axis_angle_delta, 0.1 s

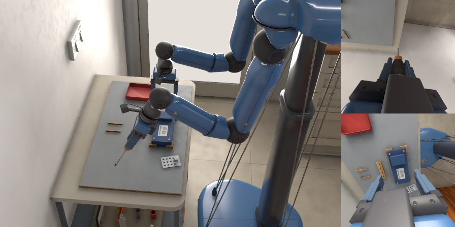R 419 -144 201, 1 0 -100, -100 9 -1, 86. L 529 261 308, 48 5 -88, 10 99 11, 33. Base. Camera 376 1392 1468, 1 -74 -67, -100 -1 0

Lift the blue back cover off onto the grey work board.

right position: 0.0 0.0 -2.1
left position: 0.0 0.0 -2.0; gripper: 0.0
base: 0.0 0.0 0.0
